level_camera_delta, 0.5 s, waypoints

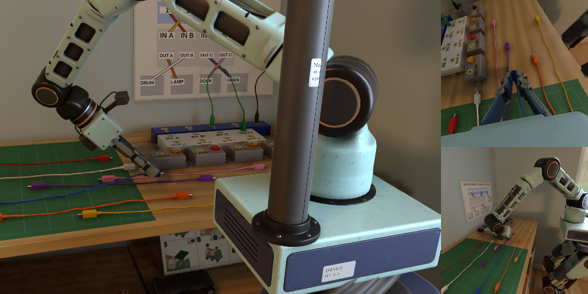R -140 449 1093, 66 70 27, 37 0 -93, 12. Base. Camera 501, 2 34 94, 100 -6 0

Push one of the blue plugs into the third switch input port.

R577436537491519526488 B500500500
